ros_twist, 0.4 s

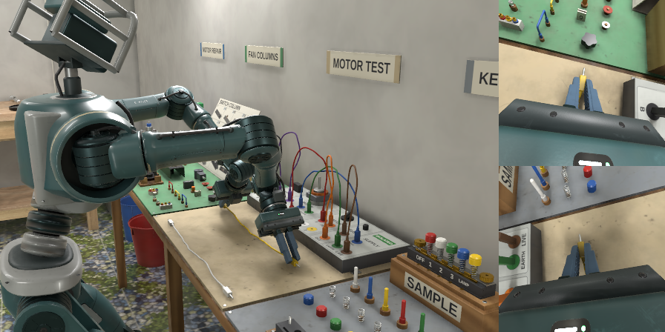R 481 -216 28, 2 -70 -71, -100 -1 -1, 11. L 474 229 28, -2 70 -71, 100 3 0, 11. Base. Camera -63 -1224 572, 38 89 -26, 92 -40 -1

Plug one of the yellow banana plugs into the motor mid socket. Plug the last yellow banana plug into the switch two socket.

right_twist: {linear: {x: 0.009, y: 0.007, z: 0.125}, angular: {x: 0.60, y: -0.41, z: -0.42}}
right_gripper: {position: 0.000}
left_twist: {linear: {x: 0.009, y: -0.013, z: 0.128}, angular: {x: -0.59, y: -0.45, z: 0.41}}
left_gripper: {position: 0.000}
cmd_vel: {linear: {x: 0.000, y: 0.000}, angular: {z: 0.000}}
